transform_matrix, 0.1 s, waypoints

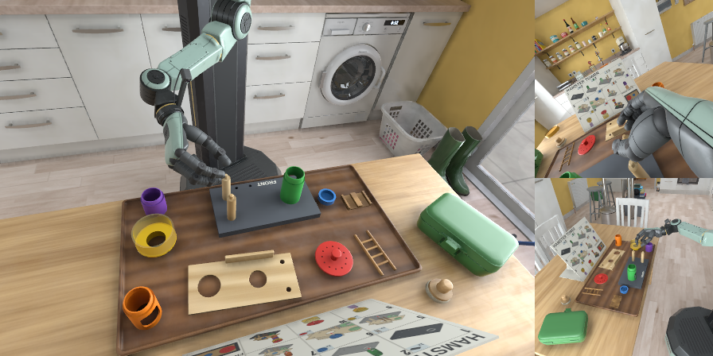R 481 -375 172, 72 52 -46, 58 -81 -2, 29, tips 19 31 149, 30 79 150, 8 80 150, -13 48 80. Base. Camera 893 -625 659, -49 48 -73, 63 77 9
matrix: 0.385 0.579 0.718 0.481 0.249 -0.815 0.524 -0.375 0.889 -0.023 -0.458 0.172; gripper: 0.029; thumb: 0.019 0.031 0.149; index: 0.030 0.079 0.150; middle: 0.008 0.080 0.150; ring: -0.013 0.048 0.080
base: 0.000 0.000 0.000

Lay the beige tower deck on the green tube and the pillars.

matrix: 0.389 0.582 0.714 0.481 0.250 -0.813 0.526 -0.375 0.887 -0.026 -0.462 0.172; gripper: 0.025; thumb: 0.019 0.034 0.148; index: 0.030 0.078 0.150; middle: 0.008 0.078 0.149; ring: -0.013 0.049 0.080
base: 0.072 0.000 0.000
